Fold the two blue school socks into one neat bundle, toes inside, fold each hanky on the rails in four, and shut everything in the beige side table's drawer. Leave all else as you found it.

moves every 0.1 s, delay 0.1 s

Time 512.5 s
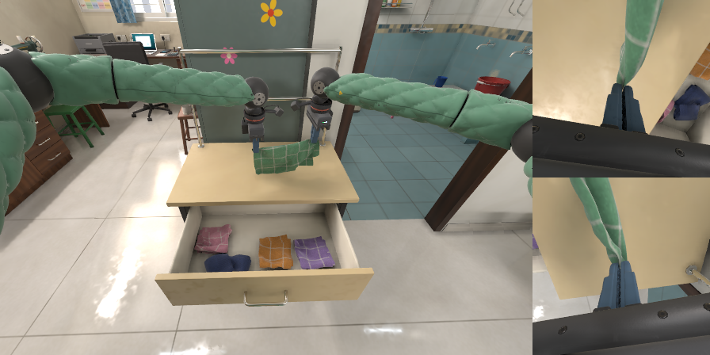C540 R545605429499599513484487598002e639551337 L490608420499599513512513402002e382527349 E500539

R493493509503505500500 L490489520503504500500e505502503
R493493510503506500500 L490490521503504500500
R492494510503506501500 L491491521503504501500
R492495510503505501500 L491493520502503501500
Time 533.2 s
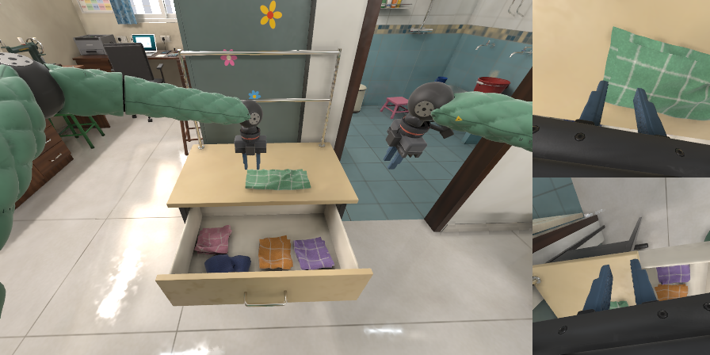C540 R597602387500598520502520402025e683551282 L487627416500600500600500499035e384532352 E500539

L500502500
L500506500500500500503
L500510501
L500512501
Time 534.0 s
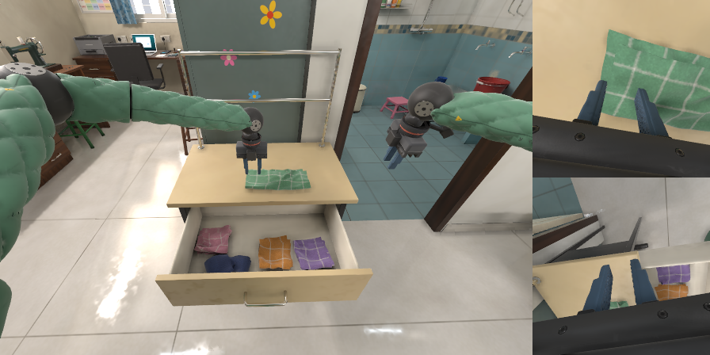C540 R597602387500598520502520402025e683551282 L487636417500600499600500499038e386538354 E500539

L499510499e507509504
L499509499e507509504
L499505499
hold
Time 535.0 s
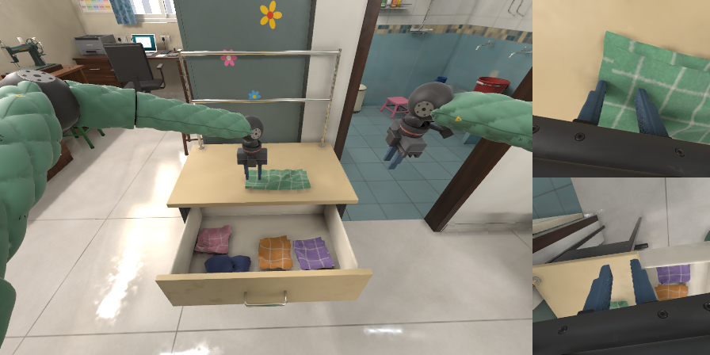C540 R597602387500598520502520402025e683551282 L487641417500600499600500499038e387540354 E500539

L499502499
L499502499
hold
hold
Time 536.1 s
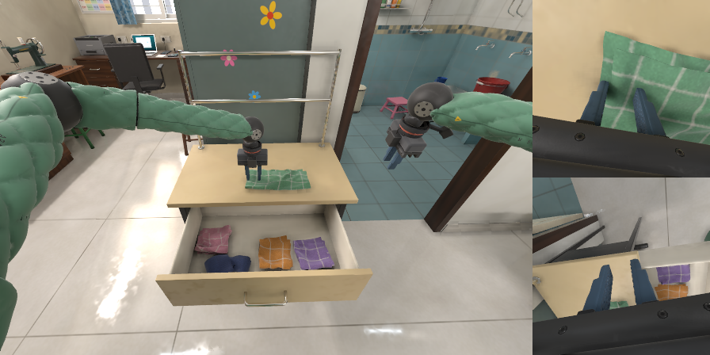C540 R597602387500598520502520402025e683551283 L488642417500600499600500499028e387540355 E500539

L501502498501500500497
L501502498
L501502498500500500497
L502501499
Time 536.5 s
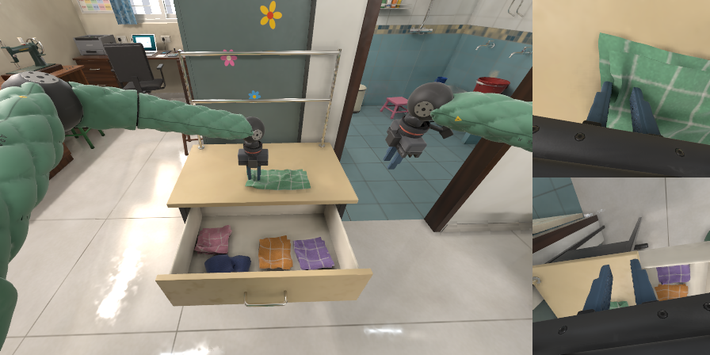C540 R597602387500598520502520402025e683551283 L488642417500600500600500499023e388540355 E500539

L502502499500500499495
L502502499
L501502498500500500497
L502501498
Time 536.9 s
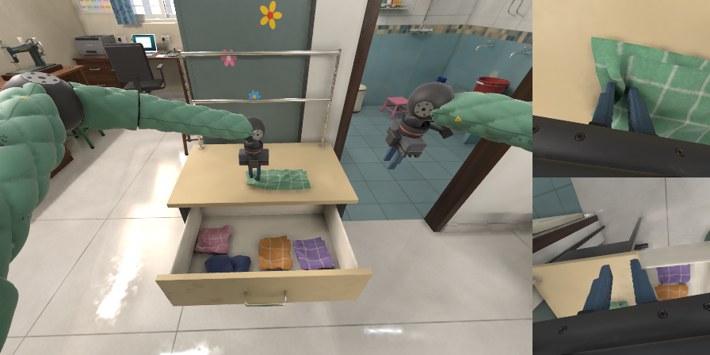C540 R597602387500598520502520402025e683551283 L489642417500600500600500499015e388540355 E500539

L502502499500500500496
L502502499
L501502498500500500497
L502501499
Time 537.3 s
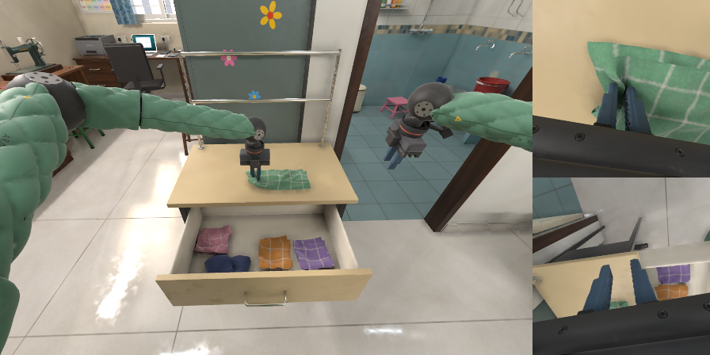C540 R597602387500598520502520402025e683551283 L490642417500600500600500499007e389540355 E500539

L502501499500500499497
L502502499
hold
L502502498
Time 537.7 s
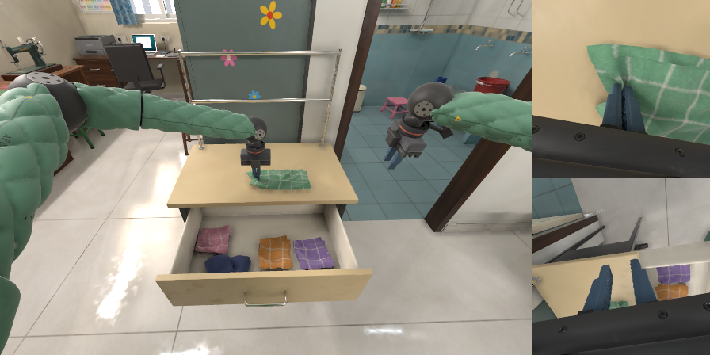C540 R597602387500598520502520402025e683551283 L491642417500600499600500499002e389541356 E500539

hold
L501501499
hold
hold
hold
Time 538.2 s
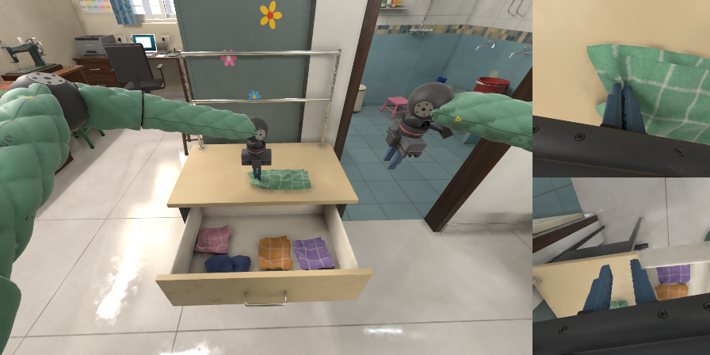C540 R597602387500598520502520402025e683551283 L491642417500600499600500499002e390541356 E500539

hold
L501498499
L502494499501500501500
L503488499
L503484499
L503483498500500501500
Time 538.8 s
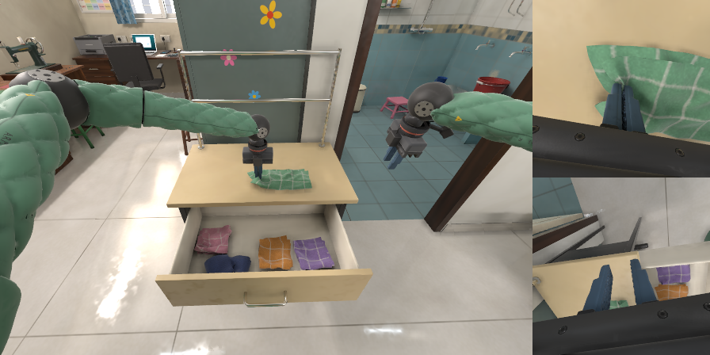C540 R597602387500598520502520402025e683551282 L493638417499600500600501499002e390539355 E500539

L504484498
L504486499
L502489500
hold
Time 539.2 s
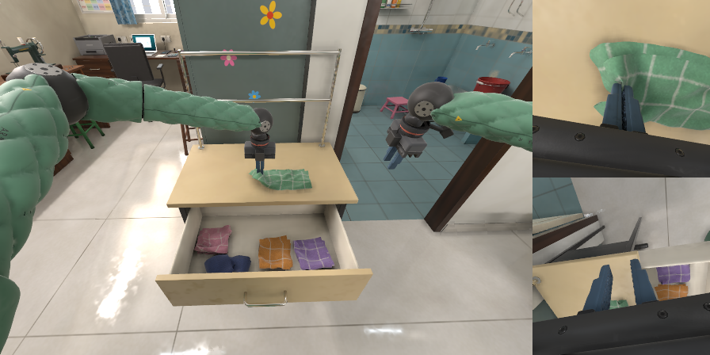C540 R597602387500598520502520402025e683551283 L494633417498600500600502499002e391536356 E500539

L500497499
hold
hold
L500496499500500501500
L502493499e512498504
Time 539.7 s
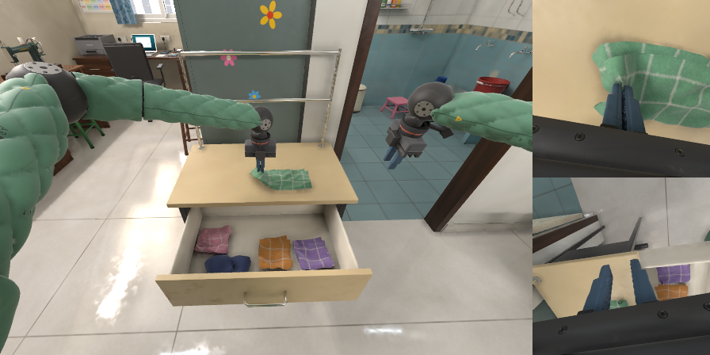C540 R597602387500598520502520402025e683551282 L495632417498600500600502499002e392536356 E500539

L505491499500500501500
L506490499500500502500
L506490499
L505490499501500501500
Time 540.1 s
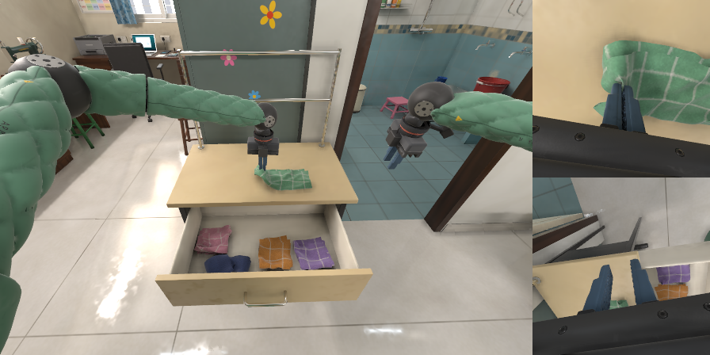C540 R597602387500598520502520402025e683551282 L497629417495600500600505499002e395533356 E500539

L504491499501500501500
L503492499500500501500
L502495499
hold
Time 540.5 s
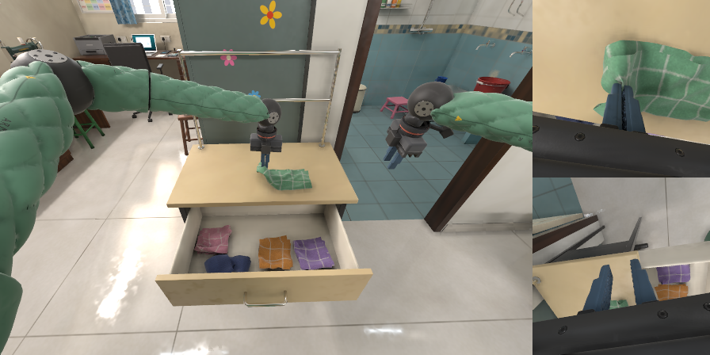C540 R597602387500598520502520402025e683551283 L499626417494600500600506499002e397531357 E500539

hold
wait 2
L500497499500500501500
L502496499500500502500
L505494498500500503500
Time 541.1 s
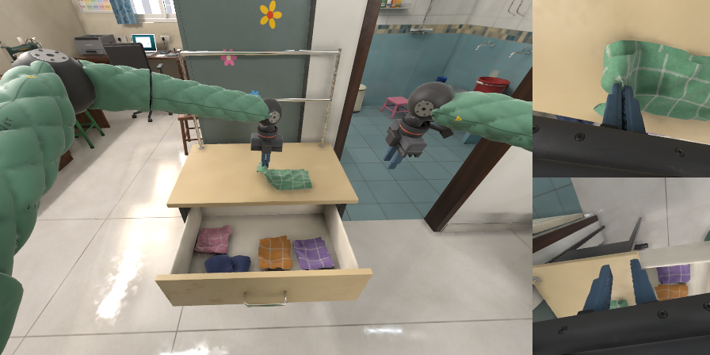C540 R597602387500598520502520402025e683551283 L500626417493600500600507499002e398531357 E500539

L507493498500499504500
L509492499500499504500
L510492499500499505500
L510493499500499505500
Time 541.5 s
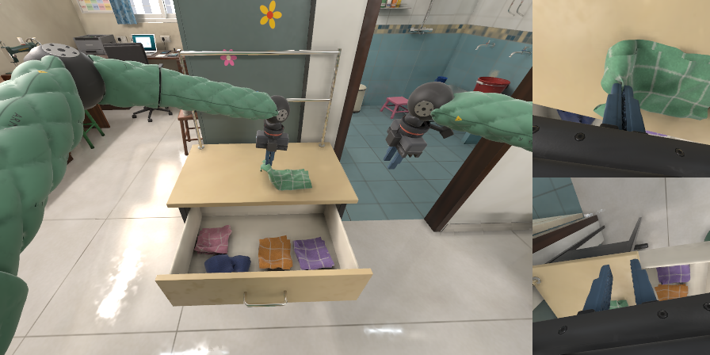C540 R597602387500598520502520402025e682551283 L503623417487599500599513500002e404528358 E500539

L511493498501499505500
L511494498501499505500e528498506
L511494499500499505500e530499506
L511496499500500506500
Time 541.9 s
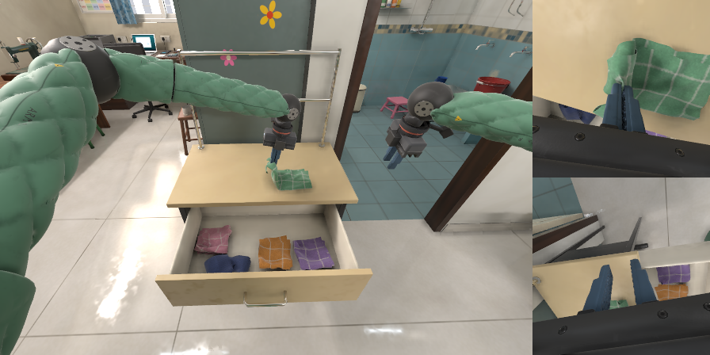C540 R597602387500598520502520402025e682551283 L508621417480598500598520501002e413526359 E500539

L511498499500500506500
L510499499500499507500
L509500499500499508500
L510502498500499509500
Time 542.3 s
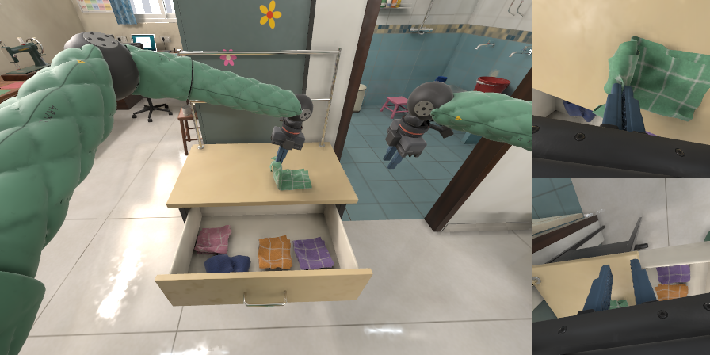C540 R597602387500598520502520402025e682551283 L513621416470595500595530502002e423525361 E500539

L510503499500499509500
L510504499500499509500
L509505499500499509500
L509506499500499509500e539511503
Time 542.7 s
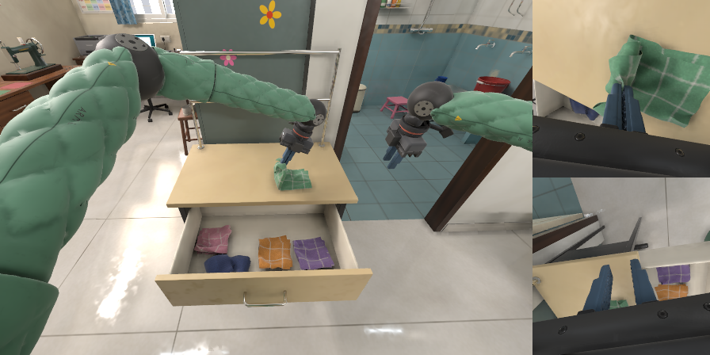C540 R597602387500598520502520402025e682551283 L517624416457590499590543503002e435526362 E500539

L509506498500499509500e539511502
L509505499500499509500
L509505499500500509500
L508505499500500508500
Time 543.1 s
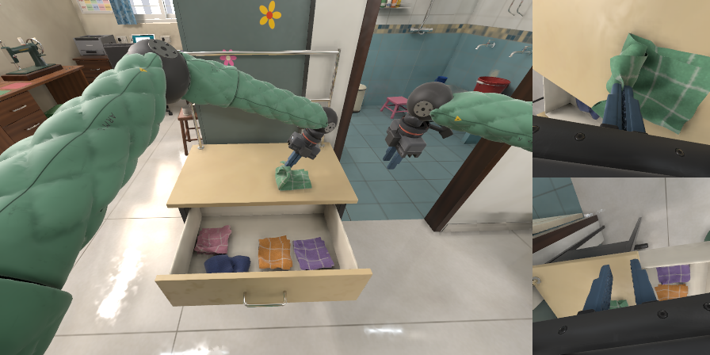C540 R597602387500598520502520402025e682551283 L521627416446584498584554504002e448528362 E500539

L508506498500500508500
L508506499500500507500
L508507499500500507500
L507507499500500507500
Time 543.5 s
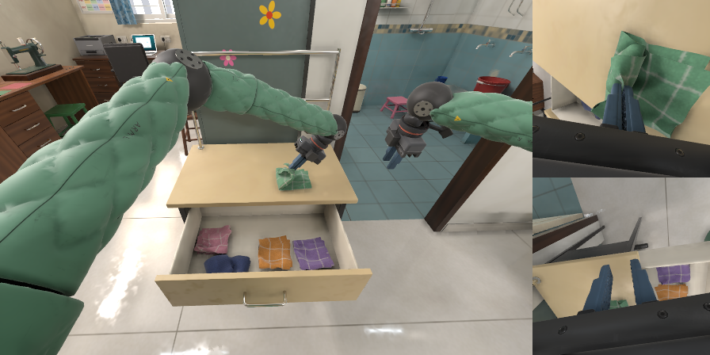C540 R597602387500598520502520402025e682551283 L525630416437578497578563504002e458533361 E500539

L508507498499500507500
L507507499499500507500
L507508499500500507500
L505507499500501507500
